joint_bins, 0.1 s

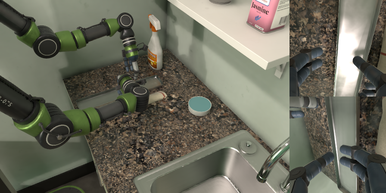R joints -16 16 62 88 -73 79, 536 118 69, 0 71 -71, -1 -71 -71, 9, tips 0 -15 144, 12 12 146, -12 10 145. L joints 5 27 67 40 -97 88, 627 194 77, 0 0 -100, -3 -100 0, 54, tips 0 36 145, 12 -35 147, -12 -35 146. Torso joints 802. Camera 261 -746 837, 30 67 -67, 90 -43 -3

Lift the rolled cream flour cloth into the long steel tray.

125 122 145 108 128 145 106 128 128 128 128 132 128 128 128 128 126 128 127 128 129 129 109 128 128 128 128 128 128 128 128 128 128
